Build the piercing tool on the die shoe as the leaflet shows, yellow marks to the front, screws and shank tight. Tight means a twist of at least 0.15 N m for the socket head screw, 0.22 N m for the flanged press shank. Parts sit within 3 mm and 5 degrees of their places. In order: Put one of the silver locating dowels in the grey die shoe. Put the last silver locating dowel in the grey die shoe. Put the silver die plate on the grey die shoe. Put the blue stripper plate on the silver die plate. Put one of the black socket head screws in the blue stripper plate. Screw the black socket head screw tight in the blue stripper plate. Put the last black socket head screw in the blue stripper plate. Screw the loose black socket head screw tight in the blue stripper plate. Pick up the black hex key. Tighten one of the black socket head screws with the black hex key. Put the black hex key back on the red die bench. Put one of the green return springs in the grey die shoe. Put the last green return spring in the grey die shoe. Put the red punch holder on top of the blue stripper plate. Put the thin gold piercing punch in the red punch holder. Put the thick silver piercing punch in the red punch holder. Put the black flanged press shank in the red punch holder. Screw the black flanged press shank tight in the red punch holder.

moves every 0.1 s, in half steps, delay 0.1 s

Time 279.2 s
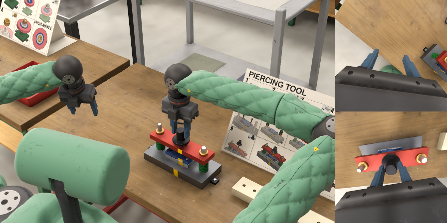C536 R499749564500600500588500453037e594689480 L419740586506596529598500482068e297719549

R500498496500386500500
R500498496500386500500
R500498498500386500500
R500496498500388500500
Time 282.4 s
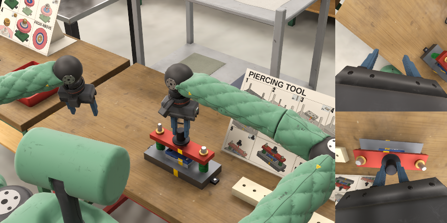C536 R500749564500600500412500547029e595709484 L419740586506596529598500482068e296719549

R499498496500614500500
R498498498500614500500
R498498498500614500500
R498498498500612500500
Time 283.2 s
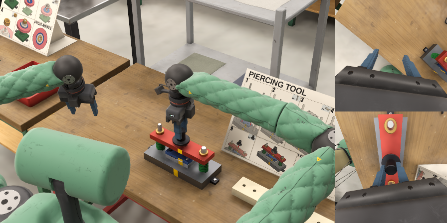C536 R500749564500600500555500584029e595700482 L419740586506596529598500482068e296719549

R498498498500612500500
R498498498500612500500e489478505
R498498498500610500500
R498498498500612500500
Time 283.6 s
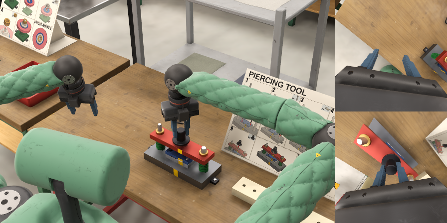C536 R500749564500600500598500518029e595696481 L419740586506596529598500482068e296719549

R498498498500614500500
R500498498500612500500e490476503
R500498498500612500500
R500498498500614500500
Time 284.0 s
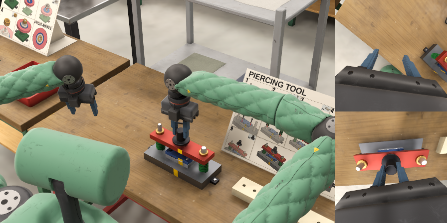C536 R499749564500600500580500440029e594690480 L419740586506596529598500482068e296719549

R500498498500612500500
R500498498500614500500e486470502
R500498498500614500500
R500498498500612500500
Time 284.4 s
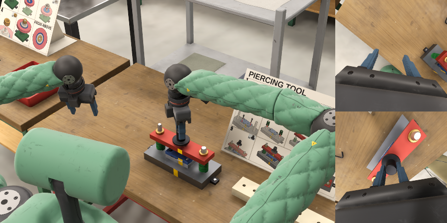C536 R499749564500600500511500401029e592683479 L419740586506596529598500482068e297719549

R500498498500580500500
R500498496500536500500
hold
hold
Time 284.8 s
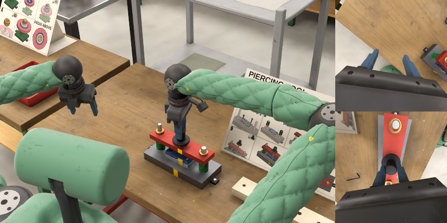C536 R499749564500600500465500406029e591678478 L419740586506596529598500482068e297719549

R500498496500496500514
R500498496500486500508
R500498496500448500500
R500498496500408500500
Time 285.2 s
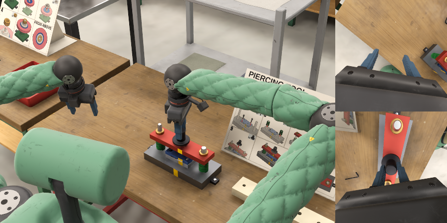C536 R499749564500600500473500404039e591679478 L419740586506596529598500482068e297719549

R500496498500390500500
R500496498502384500500e502538514
R500498496500384500500
R500498496500386500500
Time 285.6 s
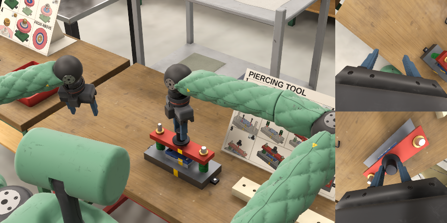C536 R499749564500600500549500413037e593685479 L419740586506596529598500482068e297719549

R500498498500384500500
R500496498500386500500
R502496498500386500500e499530512
R500498496500384500500
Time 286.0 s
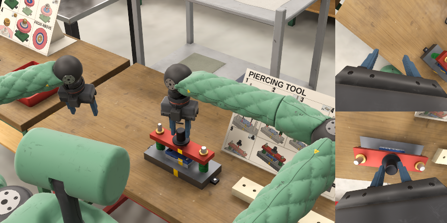C536 R499749564500600500597500477037e594692481 L419740586506596529598500482068e297719549

R500498496500384500500
R500498496500386500500
R500498498500388500500
R500496498500386500500e497528512
